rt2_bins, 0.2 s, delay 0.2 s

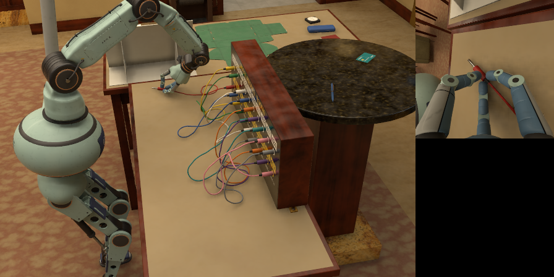R 352 268 14, -60 32 -73, 65 -34 -68, 12, tips 0 -16 146, 12 4 145, -13 4 145. Base. Camera 234 -1628 1085, 12 80 -58, 98 -18 -4

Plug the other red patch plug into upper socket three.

0 128 128 128 128 128 128 255 128 129 128 129 129 130 126 129 130 128 128 128
